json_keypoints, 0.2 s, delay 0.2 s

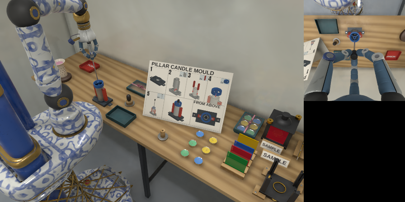R 356 137 306, -1 -1 -100, 49 87 -1, 13, tips 0 -15 146, 12 7 146, -12 7 146. Base. Camera -268 -789 885, 58 50 -65, 62 -79 -5
{"arm": {"points": [356.6, 138.7, 425.6, 347.6, 123.0, 305.8, 363.9, 151.6, 305.3], "thumb": [0.0, -15.3, 146.1], "index": [12.4, 7.0, 146.3], "middle": [-12.2, 6.8, 146.5]}, "base": [0.0, 0.0, 0.000]}

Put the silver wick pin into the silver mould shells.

{"arm": {"points": [357.4, 138.4, 400.2, 351.7, 128.3, 280.3, 361.5, 145.8, 280.1], "thumb": [0.0, -7.4, 142.8], "index": [1.2, 0.4, 140.1], "middle": [-1.0, 0.2, 140.2]}, "base": [0.1, -0.1, 0.000]}
